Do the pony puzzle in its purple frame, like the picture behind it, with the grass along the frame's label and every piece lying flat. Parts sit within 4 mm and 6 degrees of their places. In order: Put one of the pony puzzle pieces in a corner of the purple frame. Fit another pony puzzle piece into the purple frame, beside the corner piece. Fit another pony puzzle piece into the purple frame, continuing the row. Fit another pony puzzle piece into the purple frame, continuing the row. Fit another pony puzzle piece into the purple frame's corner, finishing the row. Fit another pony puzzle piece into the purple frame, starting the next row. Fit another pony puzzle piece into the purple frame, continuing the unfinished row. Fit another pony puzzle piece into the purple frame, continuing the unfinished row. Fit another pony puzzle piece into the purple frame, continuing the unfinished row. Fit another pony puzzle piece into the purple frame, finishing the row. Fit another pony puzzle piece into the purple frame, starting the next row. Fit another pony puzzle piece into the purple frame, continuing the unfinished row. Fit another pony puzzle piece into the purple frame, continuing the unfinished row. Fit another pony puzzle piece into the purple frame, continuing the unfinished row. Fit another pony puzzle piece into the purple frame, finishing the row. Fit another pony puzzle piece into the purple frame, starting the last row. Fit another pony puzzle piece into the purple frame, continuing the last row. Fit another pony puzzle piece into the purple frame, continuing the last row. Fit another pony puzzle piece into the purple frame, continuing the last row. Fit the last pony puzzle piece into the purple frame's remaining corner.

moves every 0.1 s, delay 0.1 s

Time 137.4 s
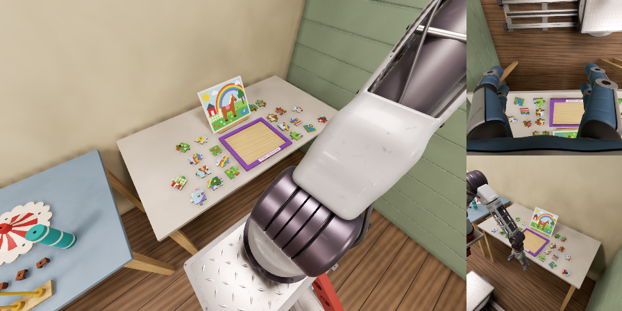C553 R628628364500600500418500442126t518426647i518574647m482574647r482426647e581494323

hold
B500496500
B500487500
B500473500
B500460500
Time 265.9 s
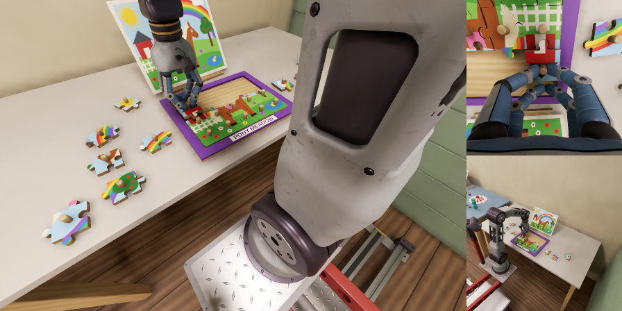C552 R468570355500600500418500443008t518487647i518511647m482507646r482495646e520466287

R500504500
R500504500
R500502500
R500503500
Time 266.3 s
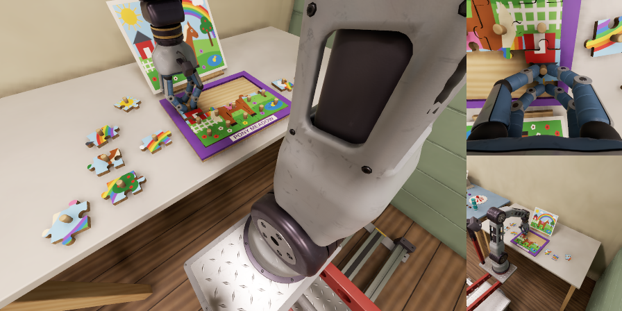C552 R468572355499600500417499444008t518487647i518511647m482507646r482495646e519466288

R500504500
R500504500
R500504500
hold
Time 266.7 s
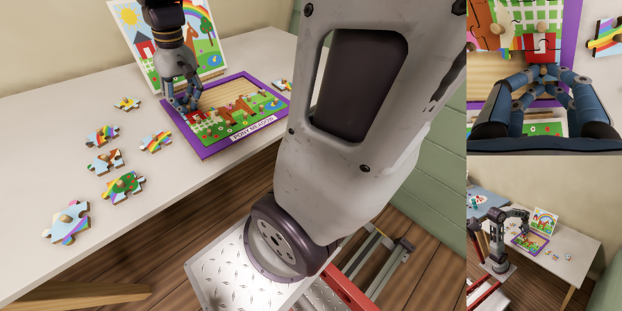C552 R468573355499600500417499444008t518487647i518511647m482507646r482495646e519466289

R500502500
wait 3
Rt500503499i500497499m500498499r500502499
Rt500499500i500499500m500499500r500501500
Ri500501500m500501500r500499500
Rt500499500
Rt500499500i500502500m500501500r500499500
Rt500498500m500502500r500498500
Rt500494500i500506500m500505500r500495500
Rt500492500i500508500m500508500r500490500
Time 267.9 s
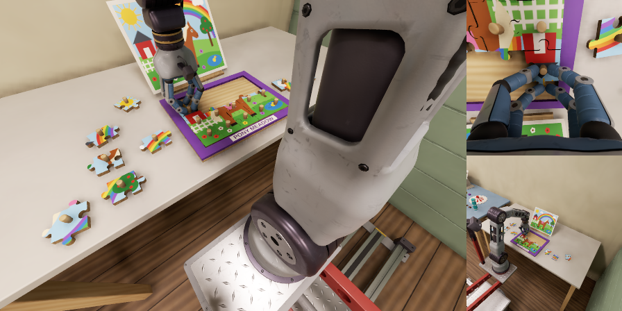C552 R468574355499600500417499444011t518485647i518512647m482510646r482493647e519466289

Rt500493500i500508500r500490500
Rt500499500i500507500m500505500
R500496500t500502500
R500488500t500503500i500500501
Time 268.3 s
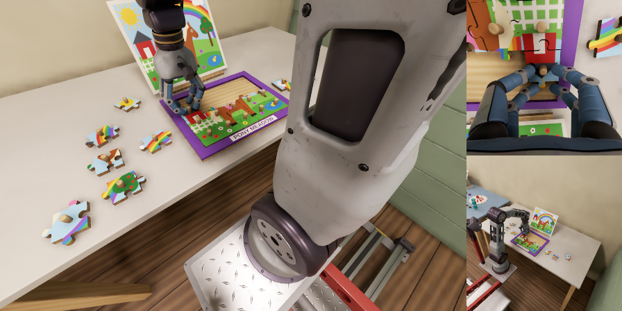C552 R468574355499600500417499444025t518479647i518520646m482517646r482483647e519466289

R495481498500499500500t500502499i500495499m500497499r500503499
R484477494500498500500t500505498i500489497m500492497r500509497
R470481489500496500500t500501500i500498500m500501500r500499500
R458489484500494500500t500502500i500498500m500499500r500502500
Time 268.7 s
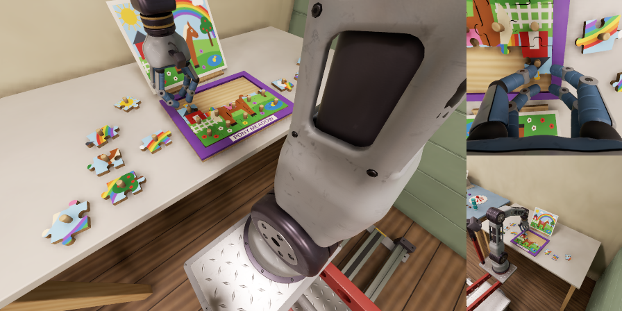C552 R463566353499600500418499442016t518483645i518515645m482513645r482487645e520466287

R450497481500491500500t500498501i500504501m500505502r500495501
R447499480500490500500t500499501i500502501r500497501
R447500480500489500500
R448500480500489500500
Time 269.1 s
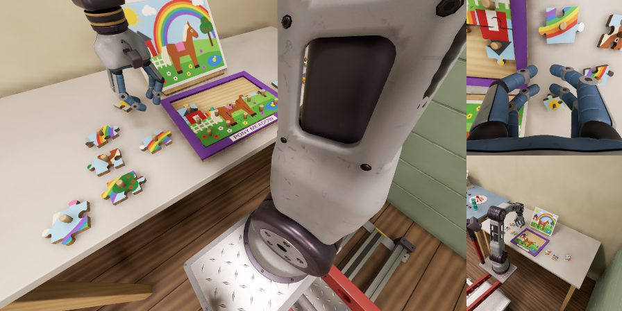C552 R443564346500600501426500433019t518482646i518517646m482517646r482483646e513467289

R450501481500490500500
R453501482499491500500
R459501485499493500500
R465502487500495501500
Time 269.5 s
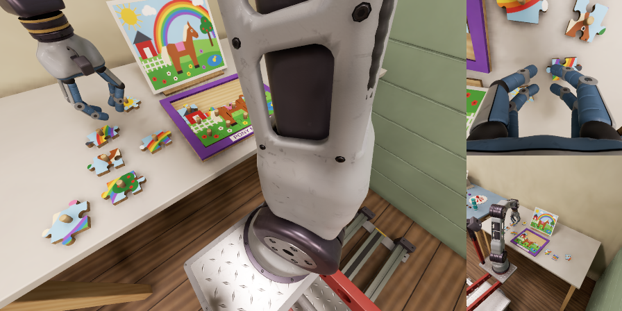C552 R423565338501600500436501423020t518482647i518518647m482518646r482483647e501470292

R473505490500497501500
R482508493
R491508497
R496504499
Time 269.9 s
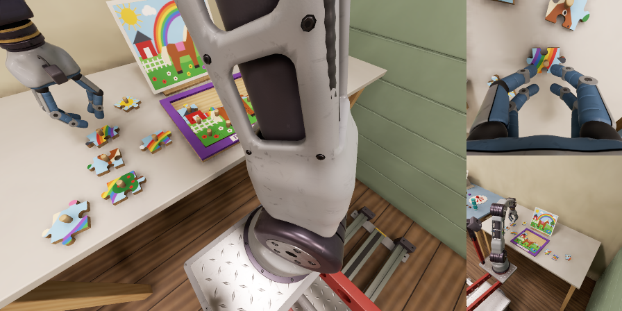C552 R413567335500600500439501421020t518482647i518518647m482518646r482483647e493473294

hold
hold
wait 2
R500506499
R500513499
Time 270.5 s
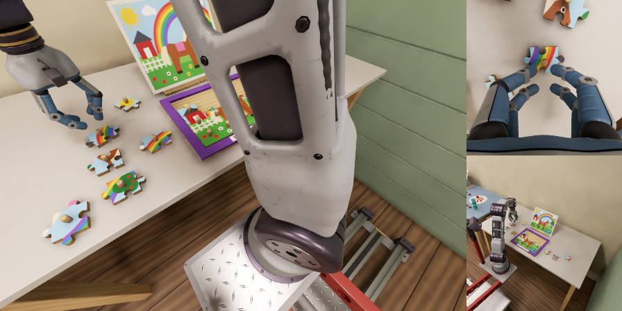C552 R412567334500600500439500421020t518482647i518518647m482518646r482483647e492473294

R500517499
R500516500t500502500i500498500m500499500r500502500
R500514500t500505500i500495500m500495500r500505500
R500511500t500505500i500495500
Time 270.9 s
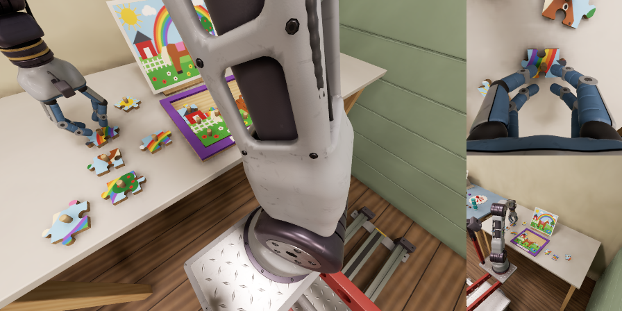C552 R412573334500600500439500421019t518482647i518517647m482517646r482483647e490474295

R500506500t500505500i500494500m500495500r500505500
Rt500505500i500494500m500495500r500505500
Rt500501500i500499500m500495500r500505500
Rm500495500r500505500
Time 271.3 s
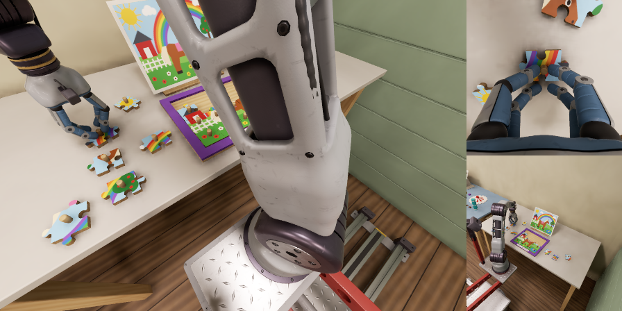C552 R412576334500600500439500421009t518488647i518513647m482512647r482488647e489474295

R500501500m500495500r500505500
Rm500495500r500505500
Rt500505498i500493497m500496498r500504498
Rt500508497i500489496m500493496r500507496
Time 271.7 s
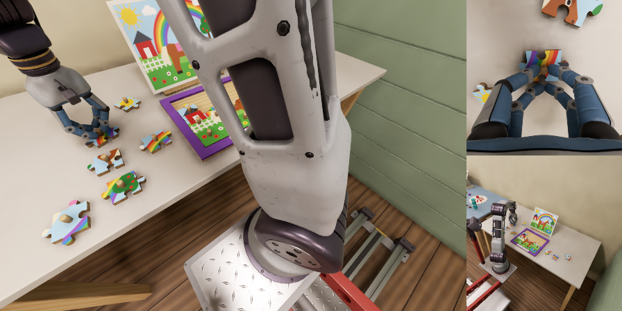C552 R412576334500600500439500421010t518487647i518513647m482507647r482493647e489474295

hold
Rr500507496
Rr500507497
R500499500
R500492500
R501484500
R506474503500501500500
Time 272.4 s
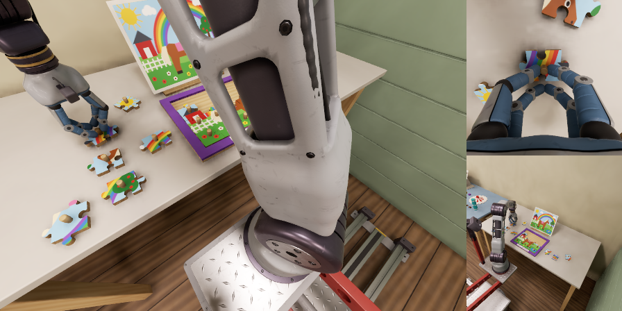C552 R412574334500600500439500421007t518488647i518512647m482506646r482494646e490474295

R514468507500502500500
R529471513500504500500
R542482518500506500500
R550491521500507500500
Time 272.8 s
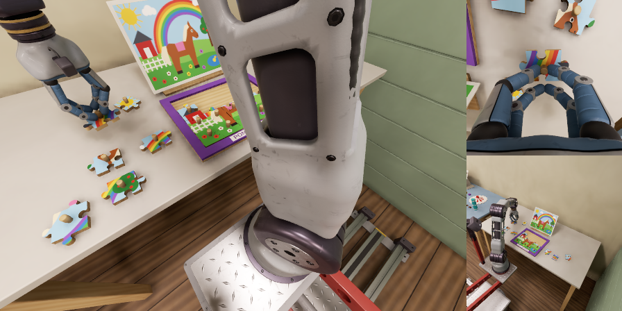C552 R420562337500600500436500423007t518489647i518512647m482506646r482494646e496470292

R552497522500507500500
R552500523500507499500
R552500523500508499500
R552500523500508499500
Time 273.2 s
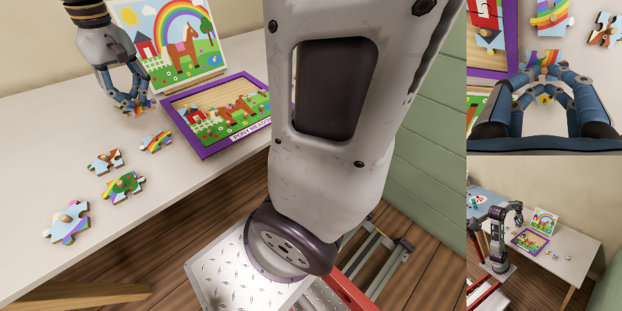C552 R442562347499600500429500430007t518489647i518512647m482506646r482494646e510467291

R553500523500508499500
R552500522500507499500
R550500521500506499500
R545502520501505499500
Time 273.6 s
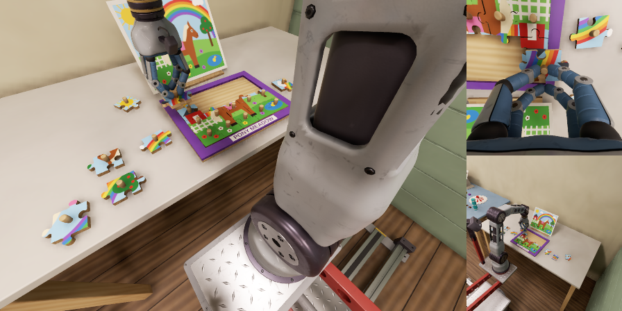C552 R464562356499600500421499438007t518489647i518512647m482506646r482494646e519466288

R539506517501504499500
R528511512
R518516508500501500500
R509517504500501500500
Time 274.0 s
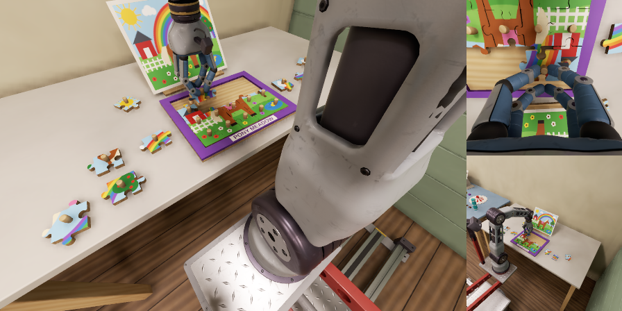C552 R478565362500600500419500442007t518489647i518512647m482506646r482494646e522466287

R503513501
R500507500
hold
R500501500
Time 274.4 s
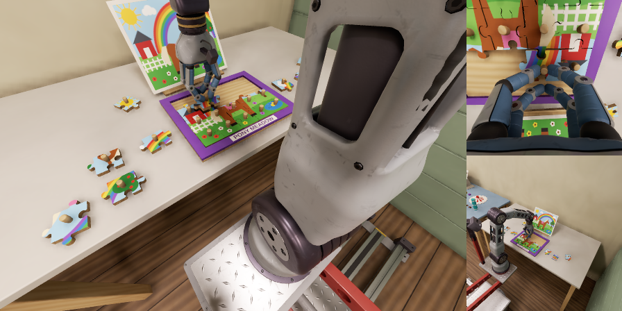C552 R480570363500600500418500443007t518489647i518512647m482506646r482494646e522466288

hold
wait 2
R500502500500501500500
R499503501500502500500
R499504501
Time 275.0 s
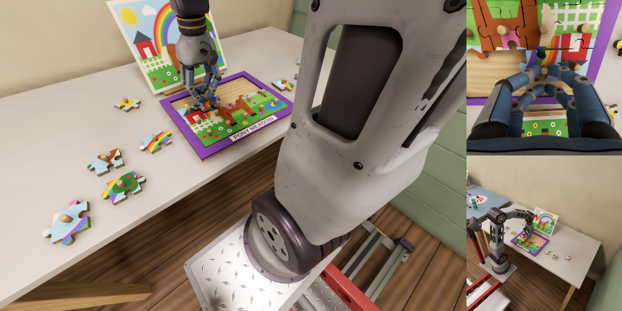C552 R480570363500600500418500443007t518489647i518512647m482506646r482494646e521466289

R500504500
R500503500
R500502500
R500503500
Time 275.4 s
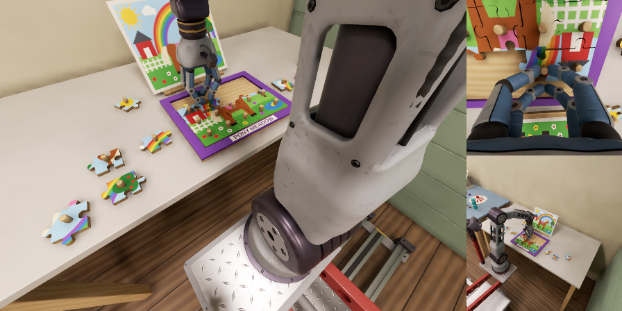C552 R479572363500600500417500444007t518489647i518512647m482506646r482494646e521466290

R500504500
R500505500
R500504500500499500500
R500503500500498500500
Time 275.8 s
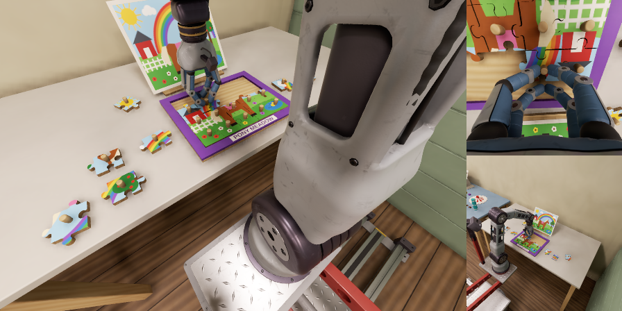C552 R479574363500600500417500444007t518489647i518512647m482506646r482494646e521466290

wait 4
Rt500504499i500495499m500497499r500503499
Rt500499500i500499500m500499500r500501500
Ri500501500m500501500r500499500
hold
Rt500499500i500501500m500501500r500499500
Ri500502500m500501500r500499500
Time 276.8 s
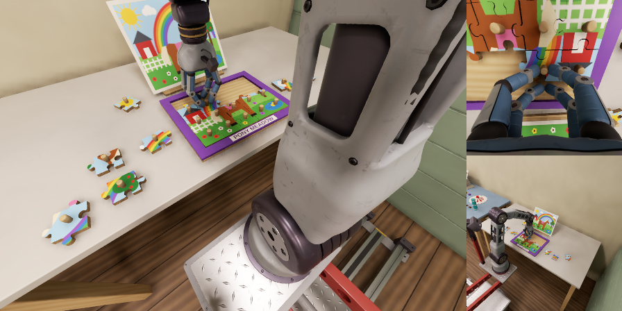C552 R479574363500600500418500443010t518487647i518513647m482508646r482492646e520466291

Rt500495500i500506500m500505500r500495500
Rt500492500i500508500m500509500r500490500
Rt500492499i500508499m500509500
Rt500494499
Rt500498500i500502500
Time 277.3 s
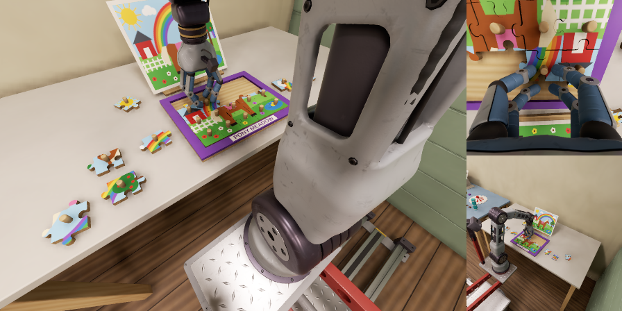C552 R479574363500600500418500443025t518479646i518520646m482516646r482484646e520466291

Rt500503500i500498500
hold
Ri500497500
hold
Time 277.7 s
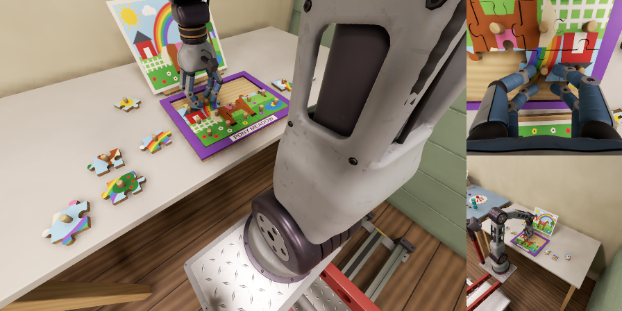C552 R479574363500600500418500443022t518481646i518519646m482518646r482483646e520466291

hold
R500495500
R500487500
R496479494
R489474484
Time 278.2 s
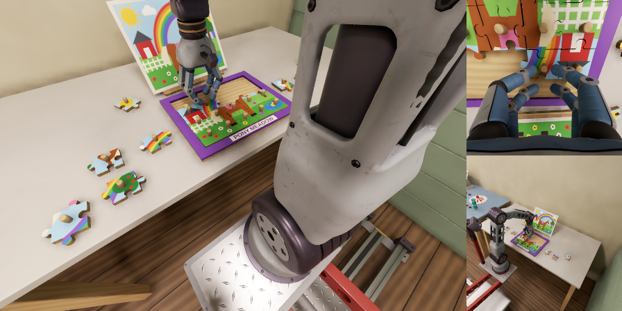C552 R479571363500600500418500443021t518481646i518518646m482518646r482482646e521466290

R481478471
R474488460500501500500
R469496453500502500500
R468499451500502500500
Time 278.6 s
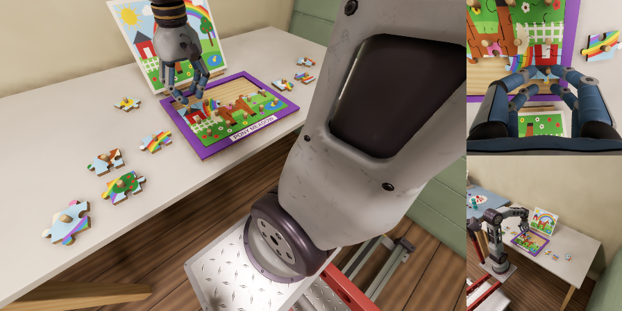C552 R471563350500600501418500443021t518481646i518518646m482518646r482482646e524465282

R468500452499502500500
R468501452499502500500
R467500451499502501500
R467500451499502501500
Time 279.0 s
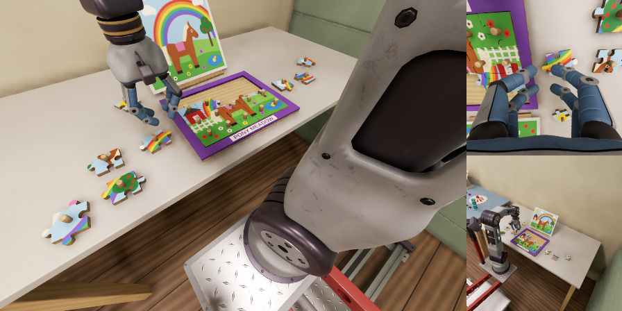C552 R457563330501600501416501446021t518481646i518518646m482518646r482482646e527465277

R467501452499502501500
R467501452499502500500
R467500451499502500500
R467500451499502501500
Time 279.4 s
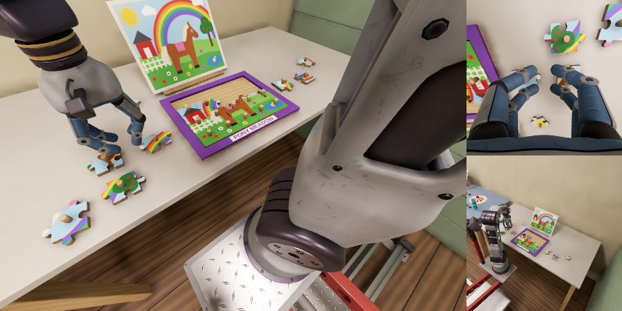C552 R444563310501600501414501448021t518481646i518518646m482518646r482482646e526465277

R469501452499502501500
R470501455
R473502460499501500500
R476504466
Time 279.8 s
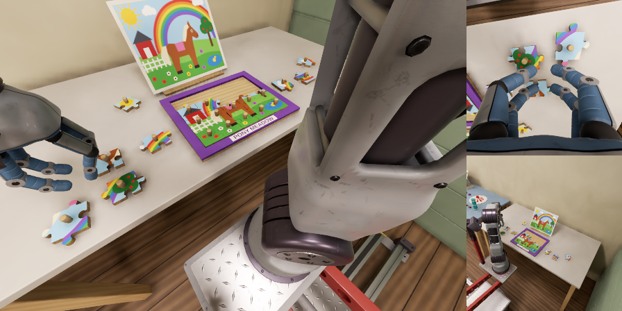C552 R431563291500600501413501450021t518481646i518518646m482518646r482482646e519465277

R482507474
R488511483
R494510491
R497506497
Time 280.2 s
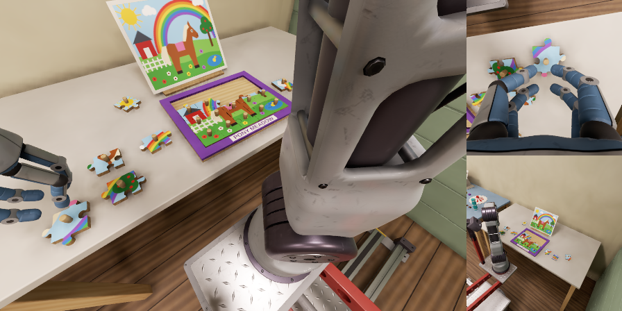C552 R425566282501600501413501451021t518481646i518518646m482518646r482482646e512466277

hold
hold
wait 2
R500506500
R500513501500501501500
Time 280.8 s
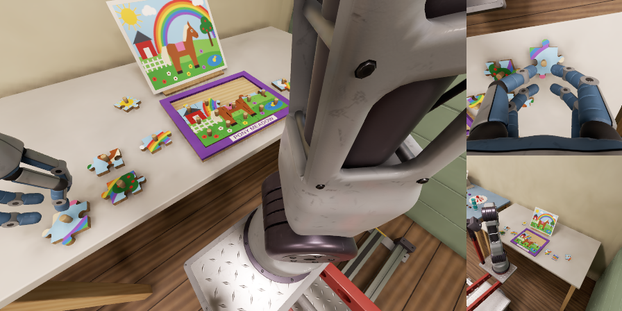C552 R424567281500600500413500451021t518481646i518518646m482518646r482482646e510466277

R500517501
R500517500i500499500m500499500r500501500
R500515500t500504500i500496500m500496500r500504500
R500512500
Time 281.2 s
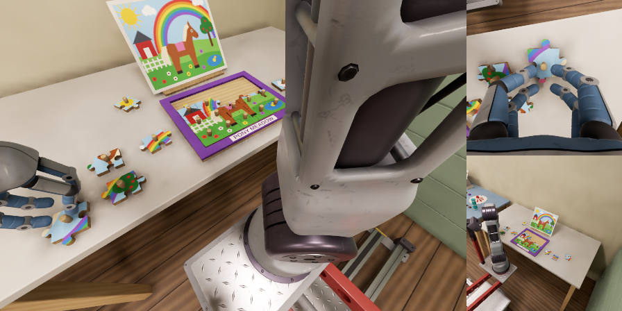C552 R424573281500600500413500451021t518481646i518518646m482518646r482483646e508467277

R500506500i500496500m500496500r500504500
Rt500504500i500496500m500496500r500505500
R500500500i500496500m500496500
Rt500504500i500496500m500496500r500505500
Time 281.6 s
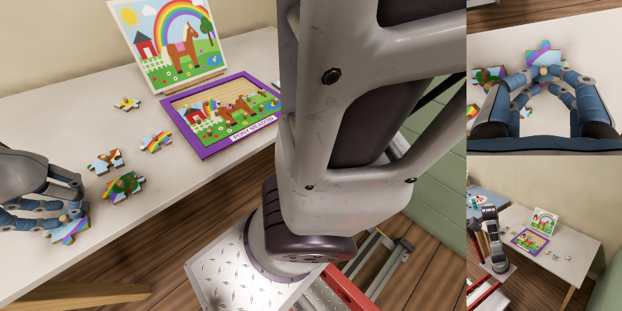C552 R424577281500600500413500451012t518486646i518514646m482513646r482487646e507467277

Rt500499500i500501500m500496500r500501500
Ri500501500m500496500
Rm500496500r500499500
Rm500496500
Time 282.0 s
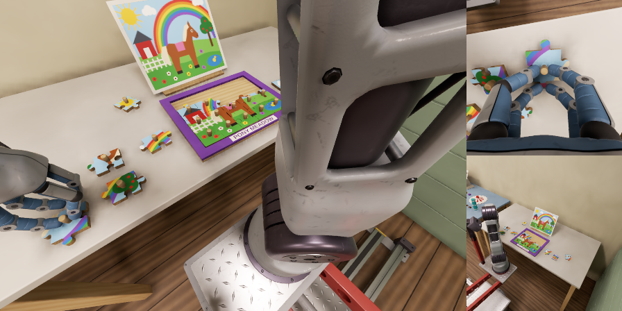C552 R424576281500600500413500451011t518487646i518514647m482509646r482489647e507467277

Rt500502500i500497499m500498499r500504499
Rt500506498i500491497m500494497r500510496
Rm500494497
R500499500t500505498r500508497
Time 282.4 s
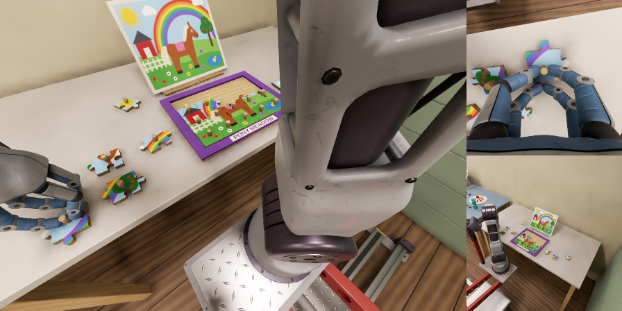C552 R424577281500600500413500451009t518487646i518513646m482505646r482491646e507467277

R500493500
R501484501500501500500
R504473505500506500500
R509466511500513500500
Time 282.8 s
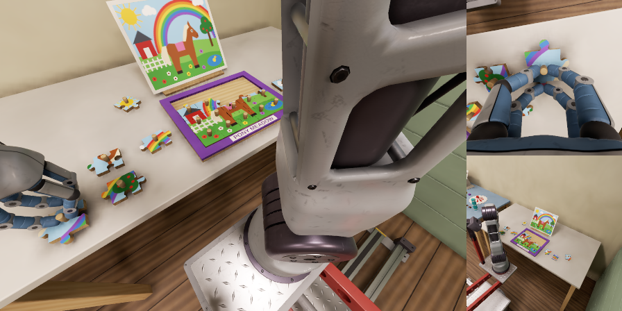C552 R424575281500600500413500451008t518488646i518512646m482505645r482493646e508467277

R520469523500522500500
R530478535500530500500
R536488542500535499500
R537496543500538499500
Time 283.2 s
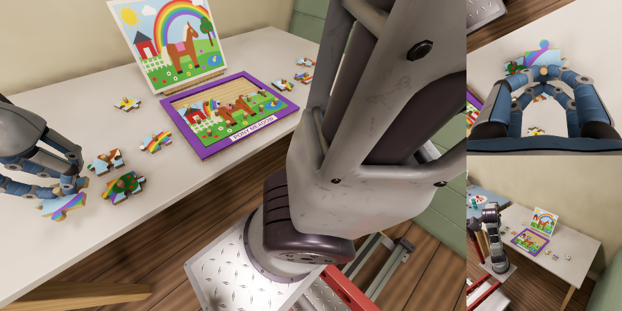C552 R432562290499600500402499479008t518488646i518512646m482505645r482493646e520465277

R536500540500539499500
R535500537501540500500
R533500535501540500500
R532500534501540499500
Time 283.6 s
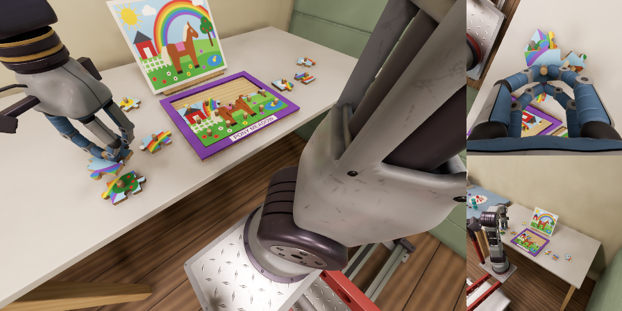C552 R447561307500600500406500533008t518488646i518512646m482505645r482493646e530465275

R531501532500539499500
R530500530500539499500
R529500529501539500500
R528500529501540499500
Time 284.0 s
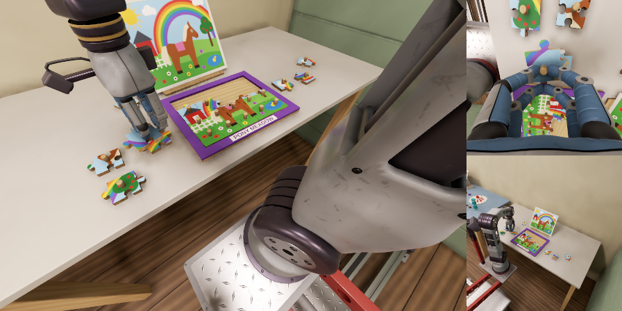C552 R460561320500600499438500579008t518488646i518512646m482505645r482493646e535465272

R527500529501540499500
R527501529500539499500
R527500530501539500500
R527500531501539500500
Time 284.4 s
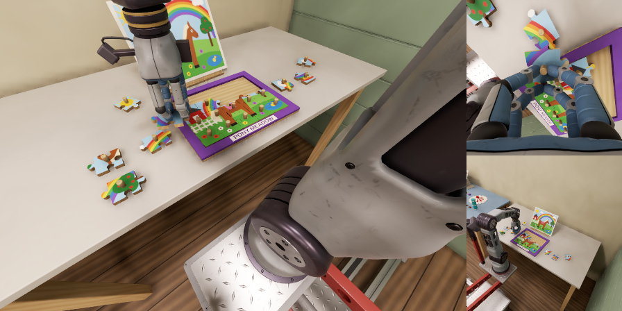C552 R471561332500600499491501600008t518488646i518512646m482505645r482493646e535465270

R527500533501539499500
R528500535500539499500
R529500537500537499500
R529501538501534500500
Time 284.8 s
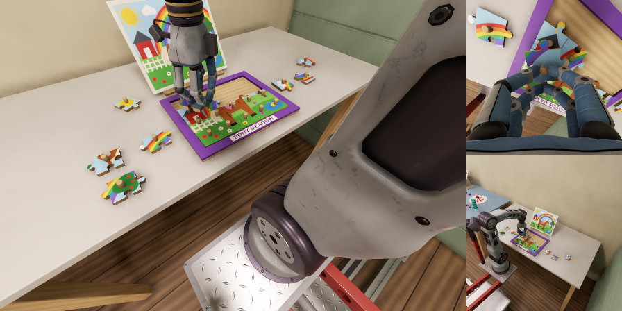C552 R483561345500600499546501589008t518488646i518512646m482505645r482493646e532465271

R526504536501528499500
R522508531501522499500
R515514522501514499500
R509518513501507500500
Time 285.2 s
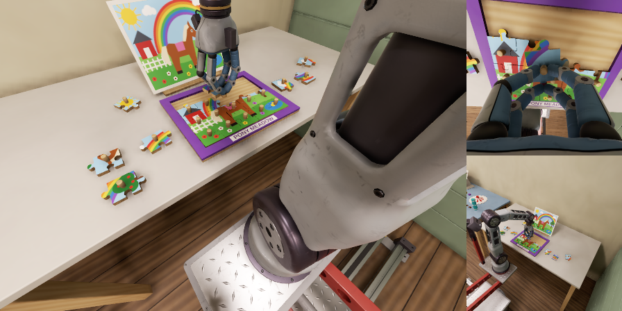C552 R494562360500600499578500563008t518488646i518512646m482505645r482493646e528465279

R504518506i500494498m500496498r500505498
R501514502500501500500t500503499i500496499m500498499r500503499
R500508500
hold
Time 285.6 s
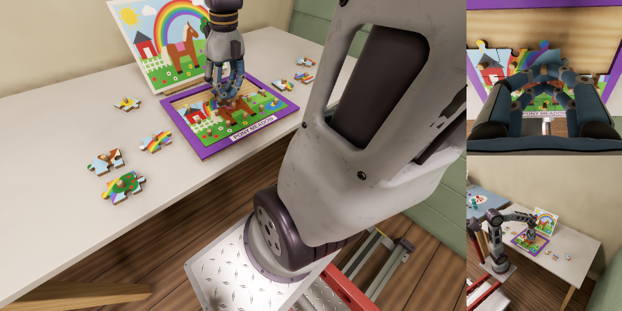C552 R496569363500600500582500557008t518488646i518512646m482505645r482493646e526465283

hold
hold
hold
R499502499501503499500
R499504499502506498500
